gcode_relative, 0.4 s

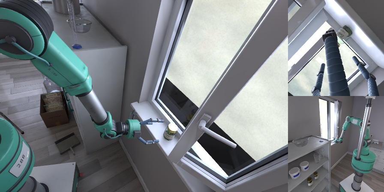R 859 55 1113, 98 7 -21, -21 -2 -98, 128. Camera 563 -367 1803, 26 69 -68, 97 -19 18

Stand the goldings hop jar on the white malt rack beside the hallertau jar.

G91 G1 X13.7 Y1.7 Z-7.4
